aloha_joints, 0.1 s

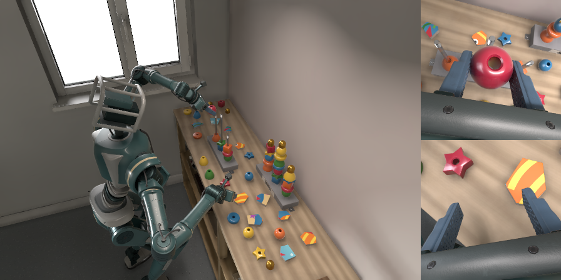R joints 109 113 -115 134 -93 47 -11, 363 -355 72, 60 35 -72, 50 -87 0, 74. L joints 129 17 -98 97 -93 70 67, 507 -32 319, 66 -21 -72, -29 -96 0, 46. Torso joints 292. Base. Camera -222 -1103 1166, 43 65 -63, 82 -57 -3
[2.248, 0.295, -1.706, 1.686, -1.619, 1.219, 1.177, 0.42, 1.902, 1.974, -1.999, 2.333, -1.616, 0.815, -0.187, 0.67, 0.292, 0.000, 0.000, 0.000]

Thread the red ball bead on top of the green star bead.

[2.249, 0.295, -1.705, 1.685, -1.618, 1.221, 1.176, 0.33, 1.936, 2.079, -1.956, 2.168, -1.320, 0.967, -0.643, 0.67, 0.292, 0.000, 0.000, 0.000]
